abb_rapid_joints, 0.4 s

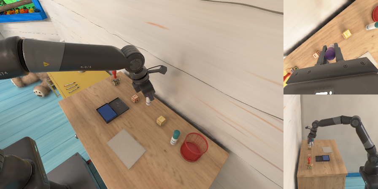R joints 15 26 -3 79 1 55 3, 710 -215 132, 32 -12 -94, -36 -93 0, 24. Camera 413 -493 569, 46 52 -73, 74 -67 -1
MoveAbsJ [15.3,26.4,-3.4,78.9,0.5,54.8,3.0], vmax, fine, tool0;
g_MoveTo 24.0;

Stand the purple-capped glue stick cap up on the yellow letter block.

MoveAbsJ [18.9,31.6,-4.4,72.4,1.8,55.7,1.7], vmax, fine, tool0;
g_MoveTo 19.2;
